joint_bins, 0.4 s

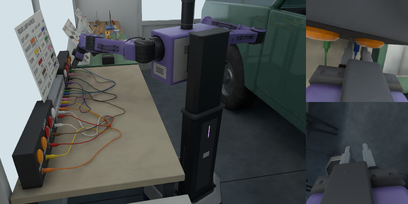R joints 102 111 85 136 -73 -89 53, 398 -411 118, 42 0 -91, -1 -100 0, 30. L joints 92 33 73 53 -88 -78 119, 729 382 46, 38 37 -84, 89 -40 22, 23. Torso joints 716. Base. Camera -928 890 626, 73 -51 -46, -57 -82 0

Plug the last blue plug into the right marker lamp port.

128 128 128 128 128 128 128 80 135 136 130 149 129 115 142 62 128 128 128 128
